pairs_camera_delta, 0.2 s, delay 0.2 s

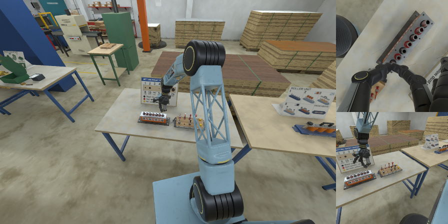R -59 -22 1036, -18 70 69, -46 -68 57, 0, tips 0 -11 175, 30 119 162, 0 6 177, -30 119 162. Camera 908, 0 -71 -71

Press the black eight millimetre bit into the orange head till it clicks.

position x=+21 y=-4 z=+1 rotation rx=-1.2 ry=+13.7 rz=+9.6 grip=+30 thumb thumb_x=+0 thumb_y=-16 thumb_z=+0 index index_x=+0 index_y=+6 index_z=-5 middle middle_x=+0 middle_y=+19 middle_z=+1 ring ring_x=+0 ring_y=+6 ring_z=-5
